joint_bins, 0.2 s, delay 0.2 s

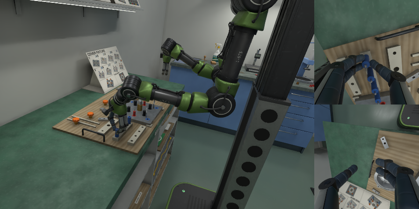R joints -3 -2 117 -58 -93 -117, 468 -338 204, 9 -33 -94, -24 91 -34, 42, tips 0 -30 145, 12 29 147, -12 29 147. L joints 15 -3 101 24 -66 141, 495 291 66, 0 0 -100, 94 -35 0, 11, tips 0 15 146, 12 -13 147, -12 -14 147. Torso joints 774. Base. Camera 142 983 560, 23 -88 -41, -94 -31 12

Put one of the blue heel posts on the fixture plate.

128 128 128 128 128 128 85 128 128 128 128 128 128 128 128 128 128 128 134 127 123 130 0 128 126 128 128 130 128 128 130 127 128 128 128 128
